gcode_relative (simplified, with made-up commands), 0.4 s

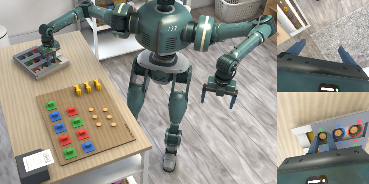R 149 -610 889, 0 0 -100, 86 -51 0, 28. L 441 327 1086, 0 0 -100, 0 100 0, 110. Base. Camera 1539 248 2092, -72 -18 -67, -26 97 2

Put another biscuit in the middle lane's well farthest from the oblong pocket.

T1 G91 G1 X0.6 Y0.8 Z16.0 A0.0 B0.0 C0.0 S38.2
